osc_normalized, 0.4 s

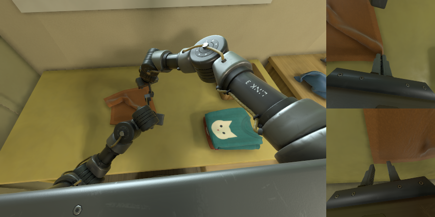R 683 42 836, 43 18 -88, -38 93 0, 34. L 457 4 846, 48 -13 -87, -26 -97 0, 4. Base. Head -6 57. Camera 119 -7 1454, 54 -5 -84, -10 -100 0

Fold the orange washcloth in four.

[0.016, 0.012, -0.098, 0.000, 0.000, 0.000, 0.37, 0.000, 0.000, 0.000, 0.000, 0.000, 0.000, 1.00, 0.000, 0.000, 0.000, 0.000, 0.000]
